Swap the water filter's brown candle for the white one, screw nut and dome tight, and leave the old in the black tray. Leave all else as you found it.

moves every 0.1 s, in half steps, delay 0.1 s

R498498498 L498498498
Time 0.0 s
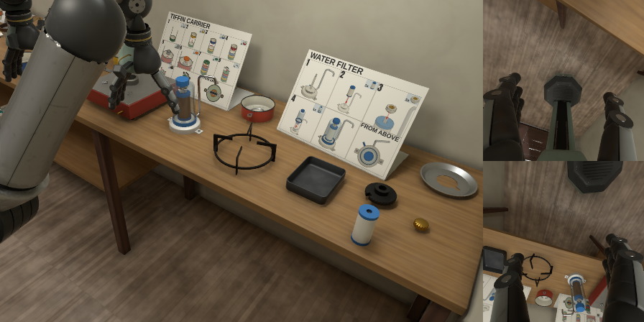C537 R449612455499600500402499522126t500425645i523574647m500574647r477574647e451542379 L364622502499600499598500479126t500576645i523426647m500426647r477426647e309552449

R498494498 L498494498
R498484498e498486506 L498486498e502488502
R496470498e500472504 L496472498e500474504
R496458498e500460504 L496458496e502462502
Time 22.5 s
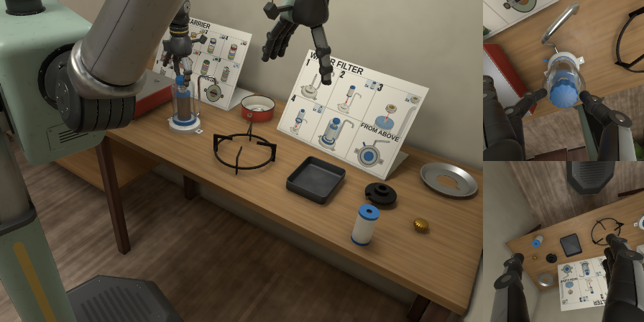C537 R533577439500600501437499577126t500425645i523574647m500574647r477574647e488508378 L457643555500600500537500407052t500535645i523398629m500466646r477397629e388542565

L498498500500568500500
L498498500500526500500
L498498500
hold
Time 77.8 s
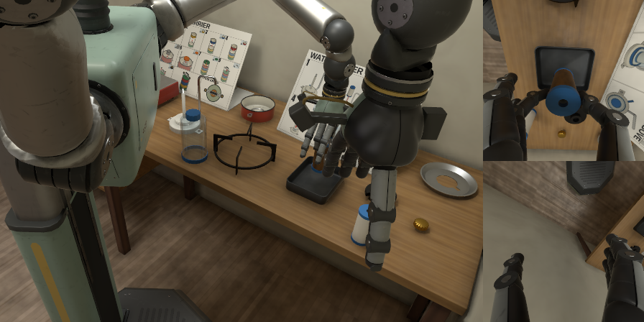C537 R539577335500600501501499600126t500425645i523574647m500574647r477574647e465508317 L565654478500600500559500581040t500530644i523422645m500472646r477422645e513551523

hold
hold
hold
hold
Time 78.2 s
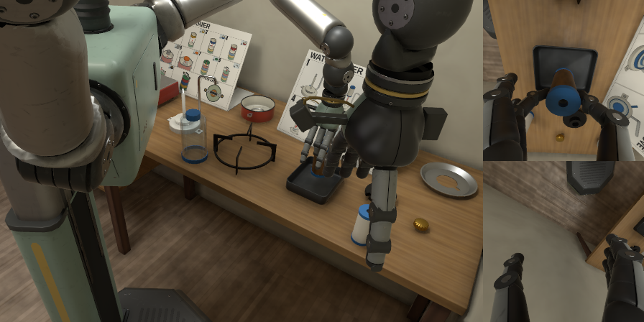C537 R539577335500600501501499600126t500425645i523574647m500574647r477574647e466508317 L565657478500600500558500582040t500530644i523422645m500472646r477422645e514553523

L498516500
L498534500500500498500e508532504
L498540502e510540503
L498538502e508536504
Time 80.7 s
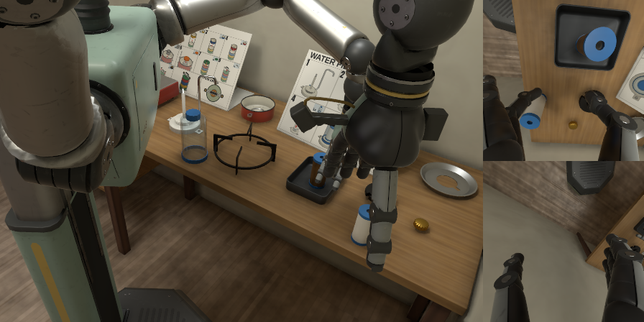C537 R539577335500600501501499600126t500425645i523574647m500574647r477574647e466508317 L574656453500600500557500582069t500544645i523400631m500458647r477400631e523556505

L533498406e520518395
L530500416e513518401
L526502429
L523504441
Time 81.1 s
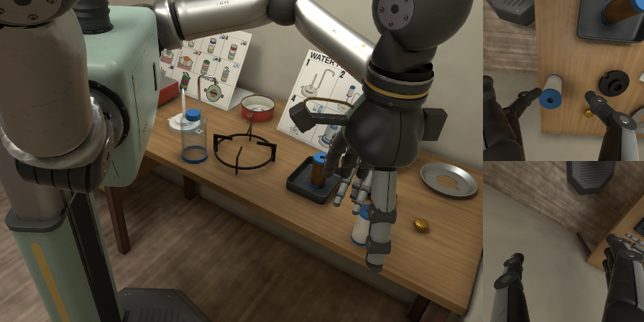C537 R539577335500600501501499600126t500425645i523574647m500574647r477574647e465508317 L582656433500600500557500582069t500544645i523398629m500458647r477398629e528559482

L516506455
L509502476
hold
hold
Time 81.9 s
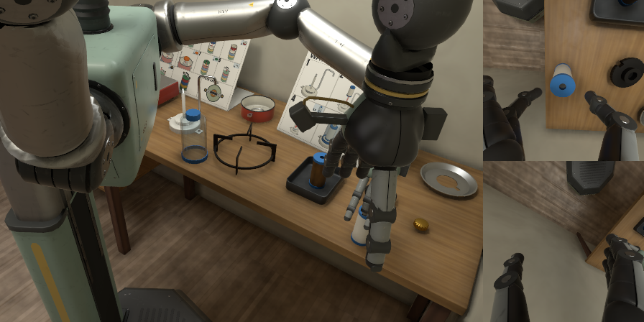C537 R539577335500600501501499600126t500425645i523574647m500574647r477574647e465508317 L585657424500600500557500582069t500544645i523398629m500458647r477398629e528563469

L496536500t500495500m500507500r500500501
L496544500t500483498i500504503m500525496r500502502
L498538500t500498500i500499500m500501500r500500501
L498532502500502500500
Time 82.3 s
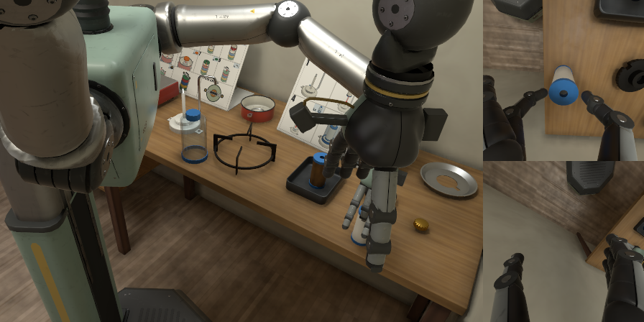C537 R539577335500600501501499600126t500425645i523574647m500574647r477574647e465508317 L585665424500600500557500582046t500536644i523399631m500471645r477398630e529567469

L498522504m500489502r500499499
L496512502m500495500
Lm500499500
hold
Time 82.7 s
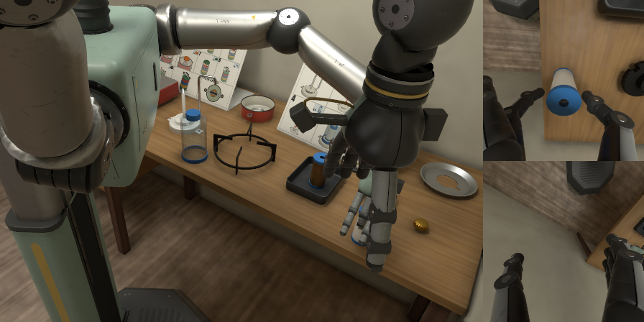C537 R539577335500600501501499600126t500425645i523574647m500574647r477574647e465508317 L585669424500600500558500582060t500539645i523397629m500462647r477398629e529570468

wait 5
Lt500497500m500504500
L498498502t500493500m500507500
Lt500490500m500510500
L498498502t500492500m500507500
Lt500491499i500503502m500514497r500502502
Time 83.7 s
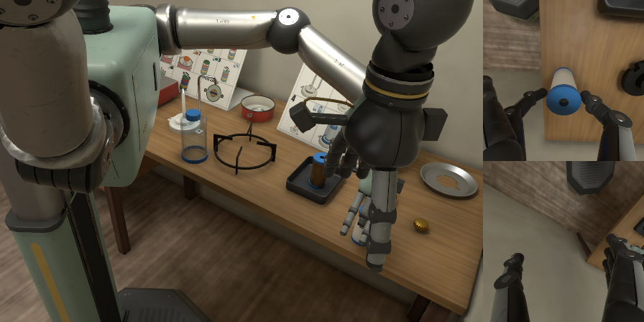C537 R539577335500600501501499600126t500425645i523574647m500574647r477574647e465508317 L585669424500600500558500582049t500535645i523397629m500468647r477398629e529570468

Lt500479494i500506505m500532488r500505504
L498498502498498498500t500467486i500506505m500547475r500506505
Lt500464484i500506505m500548472r500506505
Lt500463483i500506505m500549471r500506505
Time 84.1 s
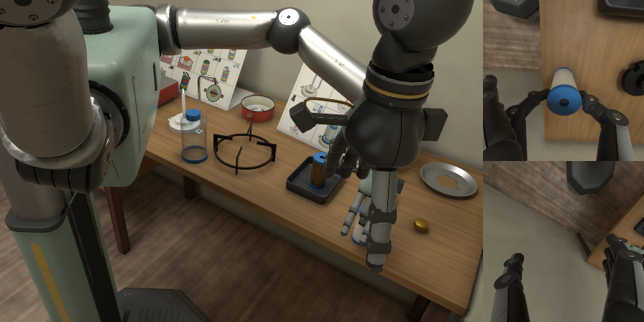C537 R539577335500600501501499600126t500425645i523574647m500574647r477574647e465508317 L585669424500600500557500582039t500530645i523402633m500474646r477402632e529571468

L498492502t500464484i500507505r500507505
L496470502i500507504m500550471r500507505
L496442502500502500500i500507504r500507504
L496412504500508500500i500507504r500507504
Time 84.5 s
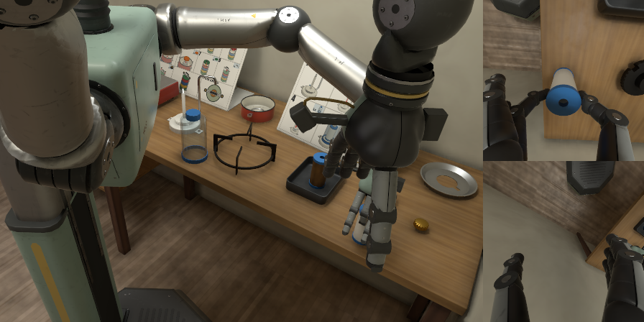C537 R539577335500600501501499600126t500425645i523574647m500574647r477574647e465508317 L585667424501600499557500582038t500529644i523410639m500473646r477409638e529569469

L492394506500516500500i500507504r500507504
L485382519500522500500i500507504r500507504e485424513
L478382531500524502500e477418527
L467396550500522500500i500504502e475420549
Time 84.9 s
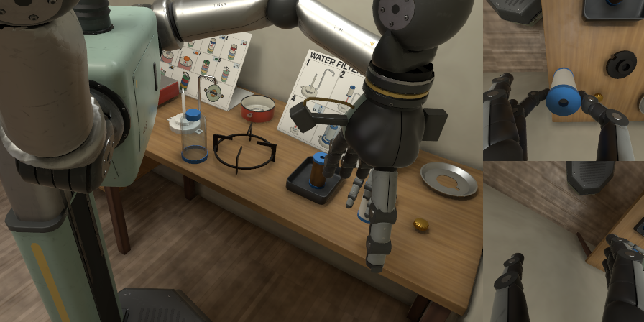C537 R539577335500600501501499600126t500425645i523574647m500574647r477574647e465508317 L584646425501600499566500575038t500529644i523418643m500473646r477417643e527555472

L455414566500520500500e468420568
L450442575500520502500
L452466577500518502500
L457484566500514502500
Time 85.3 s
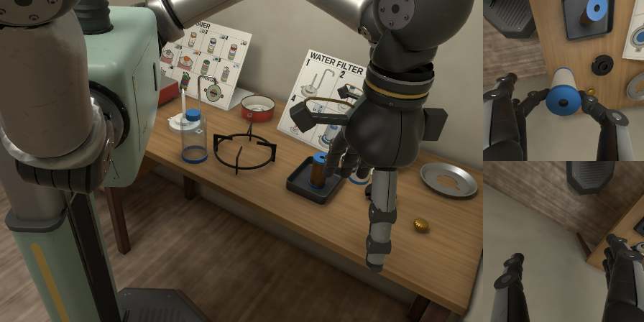C537 R539577335500600501501499600126t500425645i523574647m500574647r477574647e465508317 L576627438501600499577500564038t500529644i523421645m500473646r477420645e520538488

L467492554500510500500
L480498529500506500500
hold
hold
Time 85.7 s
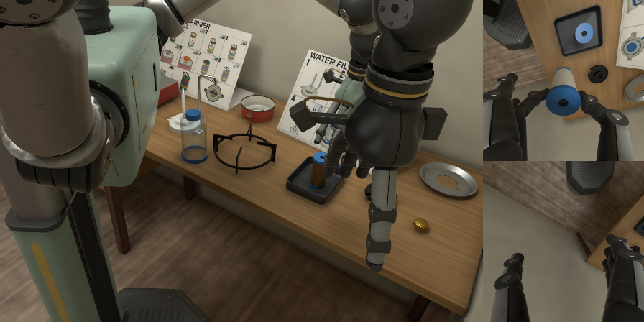C537 R539577335500600501501499600126t500425645i523574647m500574647r477574647e466508317 L570626449501600499582500557038t500529644i523422645m500473646r477420645e516535501

L498498500
hold
B498502506
B494504518
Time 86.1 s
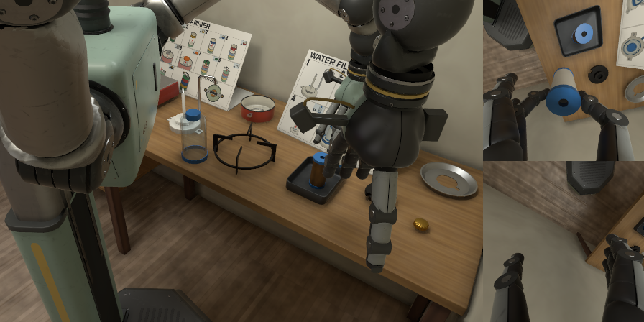C537 R539577335500600501501499600126t500425645i523574647m500574647r477574647e466508317 L570626449501600499582500557038t500529644i523422645m500473646r477420645e515535501

L496496504500500500500 B490507531
B487509542
L494496506 B483512552
B480514561
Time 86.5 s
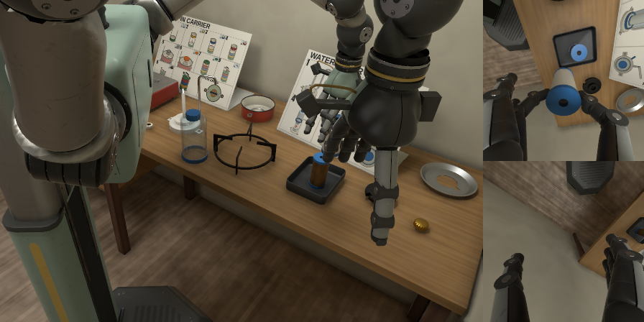C537 R542577347500600501492499600126t500425645i523574647m500574647r477574647e470508323 L563625463500600500577500564038t500529644i523422645m500473646r477420645e505535510

B478515568
B476515574
B475516577
B475516576
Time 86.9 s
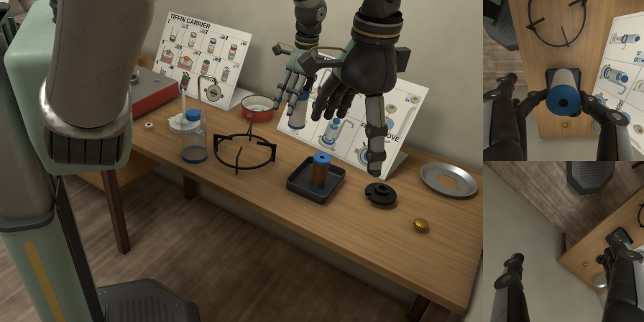C537 R545577378500600501472499596126t500425645i523574647m500574647r477574647e479508340 L542626496500600500563500578038t500529644i523422645m500473646r477420645e476535530

B475516576
B476515573
B479514565
B482513558
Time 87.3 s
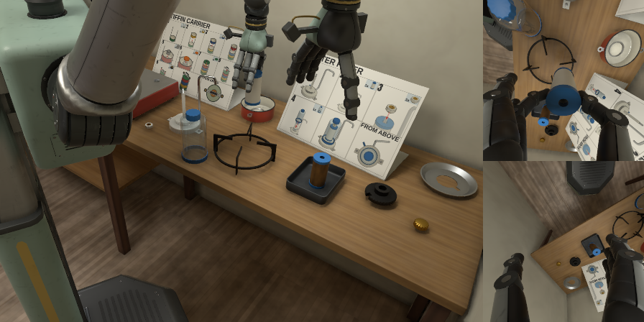C537 R540577412500600500452499588126t500425645i523574647m500574647r477574647e485508360 L511626527501600500544500590038t500529644i523422645m500473646r477420645e439535545

B485511549
B488508538
B492505526
B496503514
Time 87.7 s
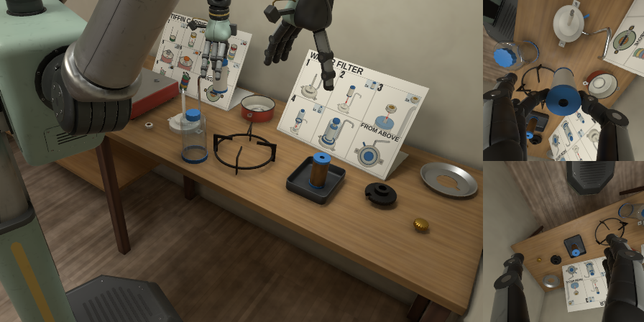C537 R533577435500600500439500579126t500425645i523574647m500574647r477574647e486508375 L487626543501600500530500596038t500529644i523422645m500473646r477420645e413535550

hold
hold
hold
hold
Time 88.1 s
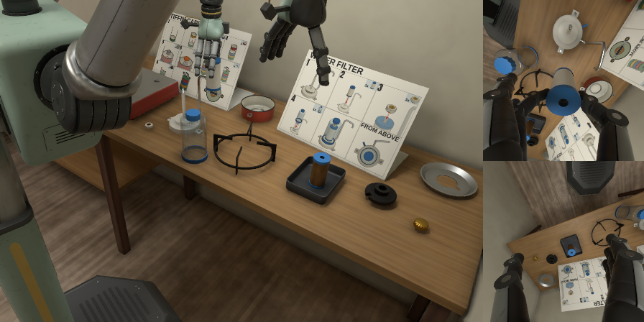C537 R532577438499600501437499578126t500425645i523574647m500574647r477574647e487508377 L483626545501600500527500596038t500529644i523422645m500473646r477420645e409535551

hold
L470498508500508500500
L445498519500518500500
L423498528500526500500
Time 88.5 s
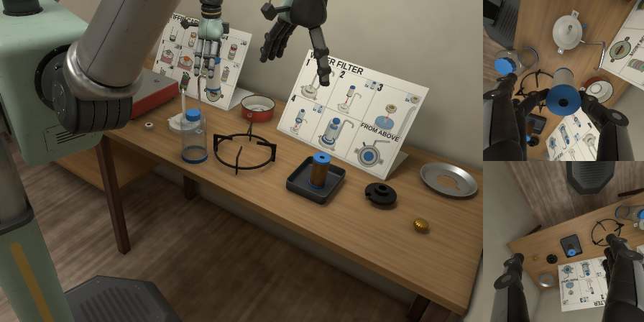C537 R532577437499600501437499578126t500425645i523574647m500574647r477574647e487508377 L481626546500600500529500596038t500529644i523422645m500473646r477420645e407535552

L415500529500528500500
L419502526500526500500
L429506522500524502500
L445510517500520502500
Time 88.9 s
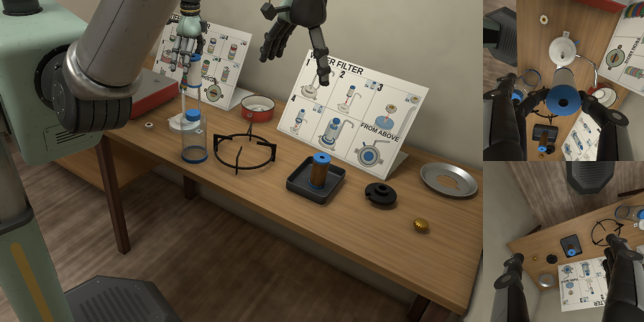C537 R532577438500600501437499578126t500425645i523574647m500574647r477574647e487508377 L465626552501600500547500588038t500529644i523422645m500473646r477420645e392534559

L461512512500516500500e470502510
L478508507
hold
L498498498500500502500
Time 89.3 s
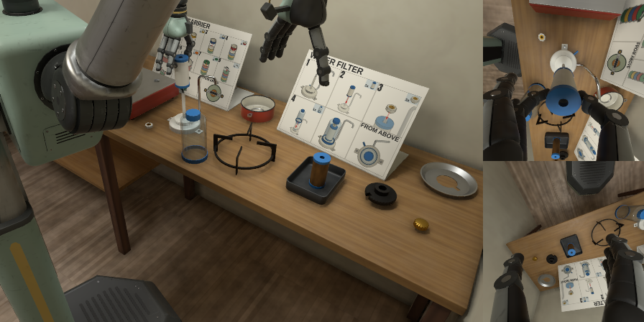C537 R532577438499600501437499578126t500425645i523574647m500574647r477574647e487508377 L456629555501600500557500582038t500529644i523422645m500473646r477420645e384535562

hold
hold
L500510500
L500522500
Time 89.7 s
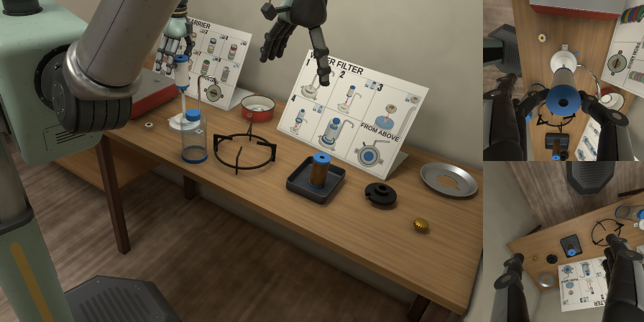C537 R532577438500600501437499578126t500425645i523574647m500574647r477574647e487508377 L456629555500600500558500582038t500529644i523422645m500473646r477420645e384535561

L498536500
L498544500
L498552500
L500556500
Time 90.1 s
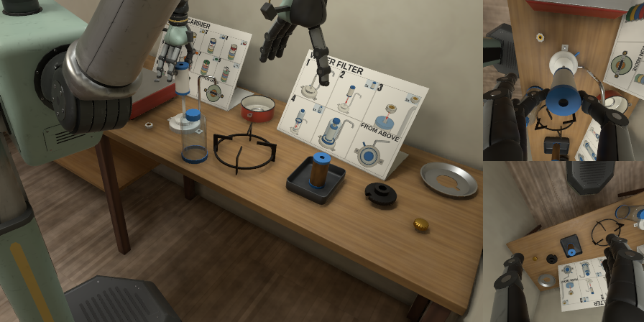C537 R532577438500600501437499578126t500425645i523574647m500574647r477574647e487508377 L456636555499600500557501582038t500529644i523422645m500473646r477420645e386538563

L498558500
L498556498e511546517
L498548498
L498542500
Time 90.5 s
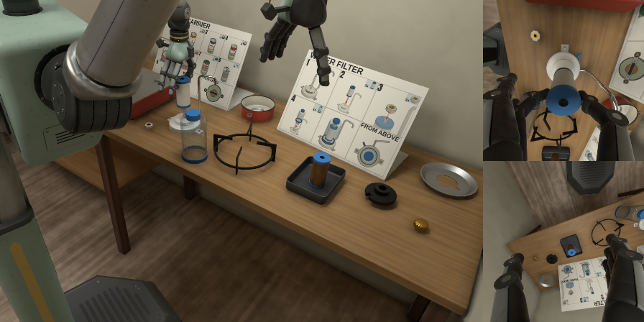C537 R532577437500600501437499578126t500425645i523574647m500574647r477574647e487508377 L456651555500600500557501582038t500529644i523422645m500473646r477420645e389549567

L498536498
L498532498502500498500
L498524498
L498518500
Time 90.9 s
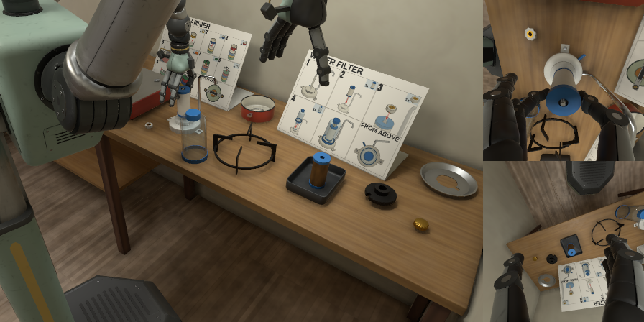C537 R532577438500600501437499578126t500425645i523574647m500574647r477574647e487508377 L457659555500600500557500582038t500529644i523422645m500473646r477420645e391553568

L498510500t500466485i500501500m500549472r500501500
hold
hold
L498502498500500500500t500481494m500528490
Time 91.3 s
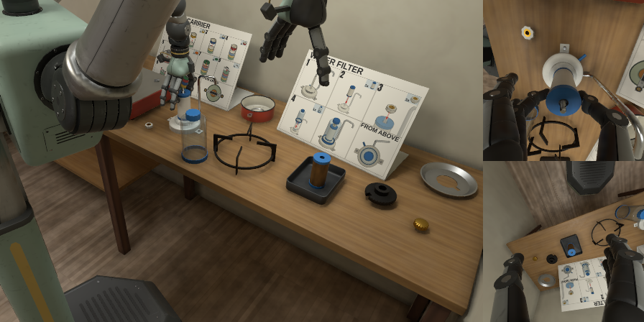C537 R532577437500600501437499578126t500425645i523574647m500574647r477574647e487508377 L457660555500600500557500582038t500529644i523423645m500473646r477421645e391553568

Lt500499500m500501500
Lt500501500m500500501
hold
Lt500501500m500501500
L498496498m500500499
L496478498t500504500i500498499m500496499r500498499
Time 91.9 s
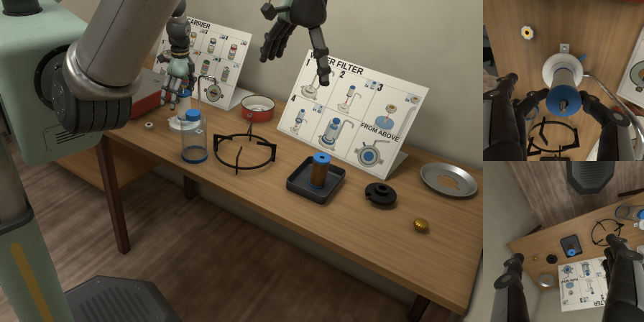C537 R532577438500600501437499578126t500425645i523574647m500574647r477574647e487508377 L457661555500600500557500582043t500531644i523423645m500471647r477421645e391553568

L494456498500498500500t500509500i500487493m500490499r500488494
L478442495500488500500t500510500i500483491m500491500r500483490
L455440490500478500500t500507500i500486492r500485491
L425458486500470500500t500502501i500488491r500490492e426482510
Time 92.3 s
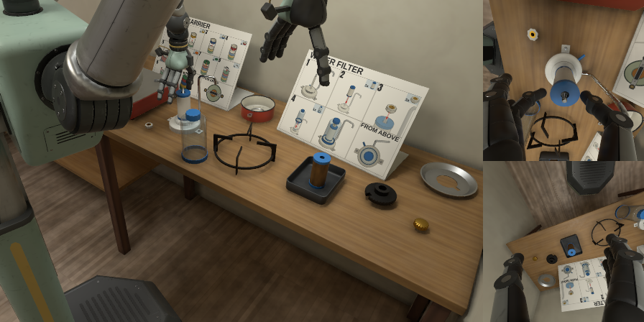C537 R532577437499600501437499578126t500425645i523574647m500574647r477574647e487508377 L453651554500600500552500585059t500539644i523409638m500463646r477408638e384549568

L403484483498464500500i500491493r500492493e415498513
L397518483498460500500i500493494r500494495e415520517
L407548485500458500500i500496497e433538516
L433572488500460502500i500499499e463546516
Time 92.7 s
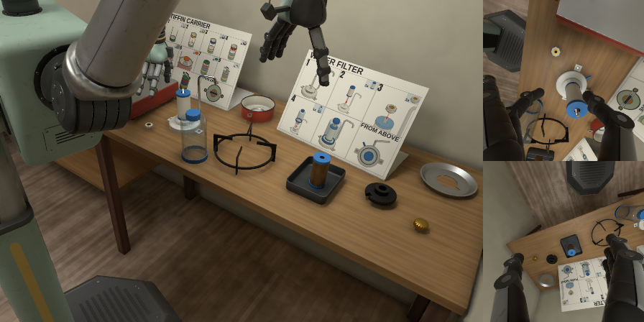C537 R532577437499600501437499578126t500425645i523574647m500574647r477574647e487508377 L436649552501600500531500595061t500540645i523398630m500461646r477399631e370550570

L460582492498466502500i500497497e491550515
L478582495500470500500i500498498e503558514
L488574497500474500500i500498498e503558514
L492562498500478500500e507554510
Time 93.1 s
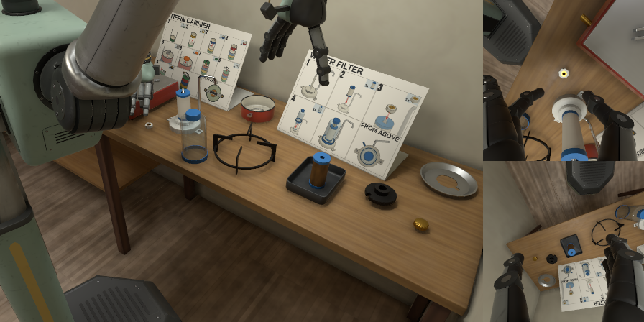C537 R532577438500600501437499578126t500425645i523574647m500574647r477574647e487508377 L426666550500600500505500600061t500540645i523399631m500461646r477398629e365561574

L496546498500482500500e502546508
L498526498500490498500
hold
hold
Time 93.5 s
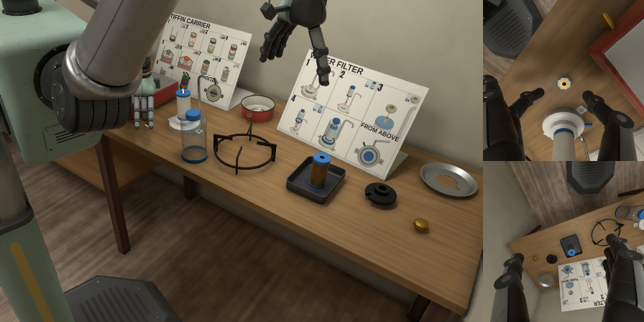C537 R532577438500600501437499578126t500425645i523574647m500574647r477574647e487508377 L425676550500600500492500600061t500540645i523399631m500461646r477398629e365570575

hold
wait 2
L500498498
L502498498
hold
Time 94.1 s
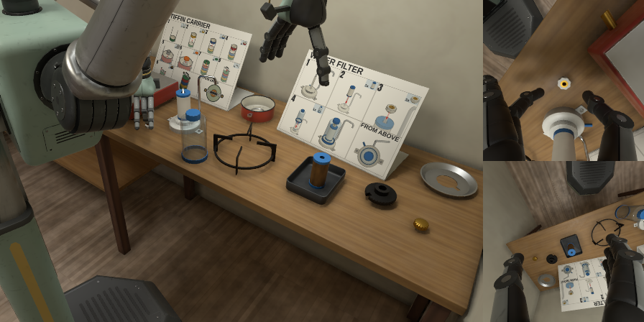C537 R532577438500600501437499578126t500425645i523574647m500574647r477574647e487508377 L425676550501600500492500600061t500540645i523399631m500461646r477398629e365570575

hold
L498500498
L498502498t500498500i500498498m500502501
L496512500t500495500m500505501
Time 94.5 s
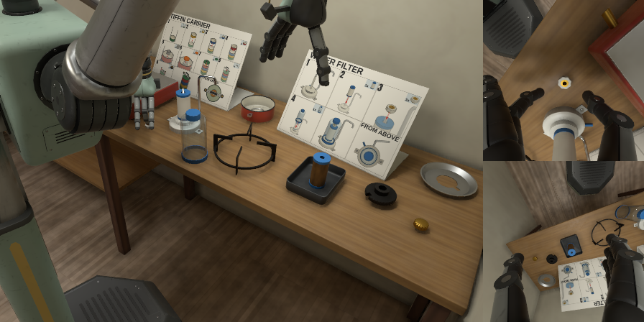C537 R532577438500600501437499578126t500425645i523574647m500574647r477574647e487508377 L426677549501600500492500600061t500540645i523399631m500461646r477398629e365570575

L494526500500502502500t500492499m500509500
L494534500t500493500m500506500
L496532500t500490498i500499499m500514497r500501501
L498524500502502500500t500499500i500497498m500501500r500500499
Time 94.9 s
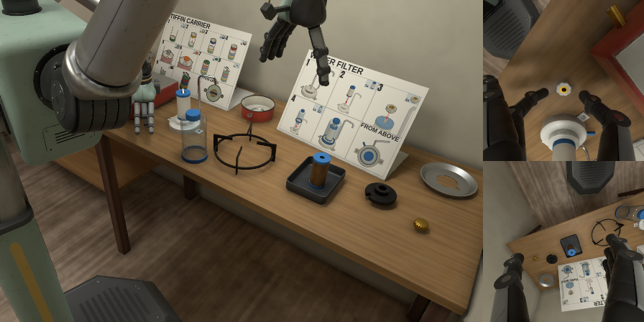C537 R532577438500600501437499578126t500425645i523574647m500574647r477574647e487508377 L425682550500600500493500600047t500533645i523400632m500469647r477398630e366573575

L498518498t500498500m500502500
L498510498t500493499i500498498m500510498r500501500e504516500
Lt500480495i500503503m500529490r500501501
Lt500499501i500499499m500498501r500496496
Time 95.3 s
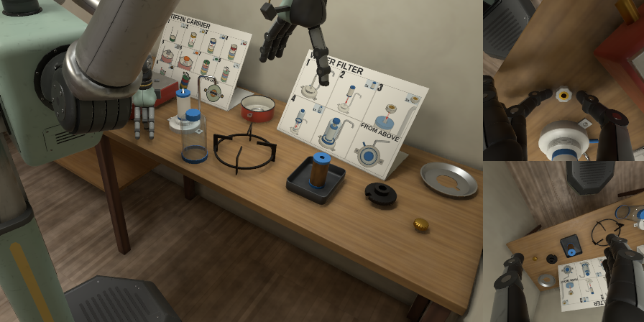C537 R532577438500600501437499578126t500425645i523574647m500574647r477574647e487508377 L425686550500600501493499600031t500528644i523398630m500478645r477402633e367576576

Lt500504501r500496496
Lt500506501m500487503
Lm500494501r500496496
Lt500498500m500503500
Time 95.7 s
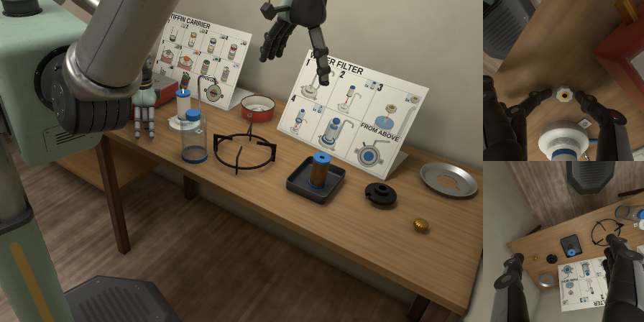C537 R532577438500600501437499578126t500425645i523574647m500574647r477574647e486508377 L425686550500600501494499600038t500528645i523398629m500472647r477402633e367576576

Lt500493500m500509500
L500500500t500489500m500512500
L500500502t500489500m500511500
L500500502500498500500t500494499i500501501m500509497r500496496
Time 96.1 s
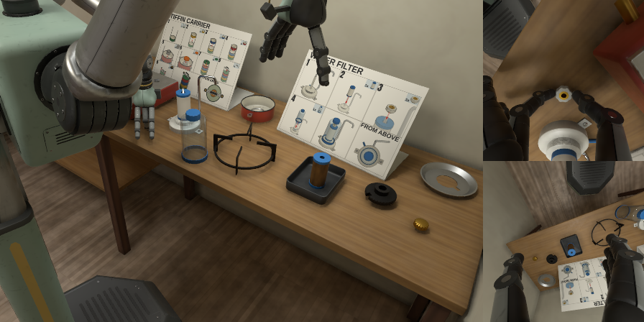C537 R532577438500600501437499578126t500425645i523574647m500574647r477574647e486508377 L425686550500600500494500600022t500521645i523397629m500481647r477402633e367576576

Lt500483493i500505504m500528486r500498498
Lt500472484i500506505m500544470r500501501
Lt500468481i500506505m500547466r500504503
L498490498500498500500t500467481i500506505m500548466r500505503
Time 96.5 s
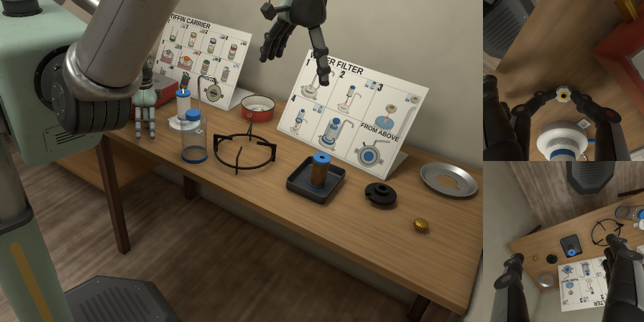C537 R532577438500600501437499578126t500425645i523574647m500574647r477574647e486508377 L425686550500600500493500600019t500519644i523402633m500483646r477404635e367576576

L498468498500494500500i500506505r500505503
L500442498500482500500i500507505r500506504
L500416498500456500500i500507504r500507504
L504398500498428500500t500468483i500506504r500507504e478456497
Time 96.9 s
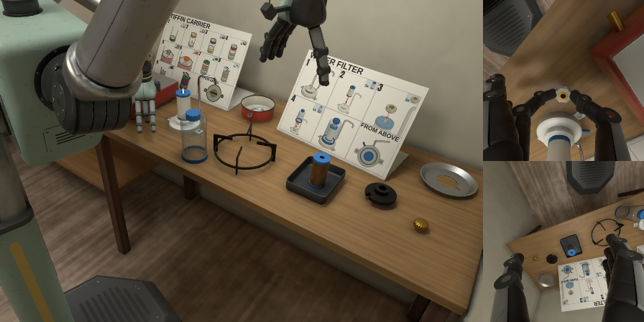C537 R532577438500600501437499578126t500425645i523574647m500574647r477574647e486508377 L425678550500600500482500598018t500519644i523409639m500482646r477411639e365574575

L510388501498414500500i500506504r500506503e490438493
L522388501500408500500i500506503r500506503e507422488
L542394502500408500500i500503501e529420482
L562412507498410500500i500501500r500504502e547424479
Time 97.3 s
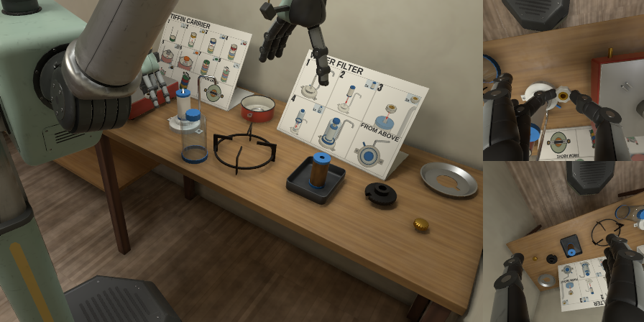C537 R532577438500600500437499578126t500425645i523574647m500574647r477574647e487508377 L429654551500600500427500568018t500519644i523417643m500482646r477419644e362561574

L583444510498414500500i500503501r500503501e573442480
L587476511498422500500e583472484
L583496512500432500500i500505502
L569506508500444500500
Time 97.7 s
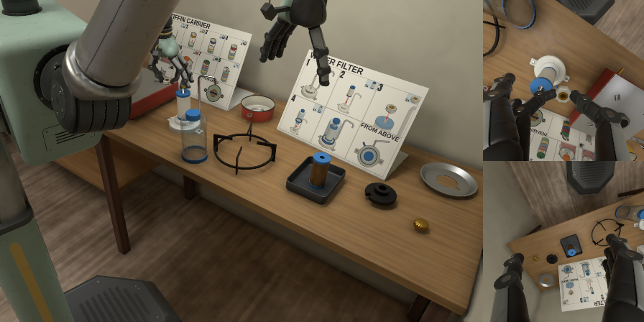C537 R532577438500600501437499578126t500425645i523574647m500574647r477574647e487508377 L449644554500600500400500507018t500519644i523421644m500482646r477423645e380549569

L548514505500456498500
L530514502500468498500
L512510501500484498500
hold
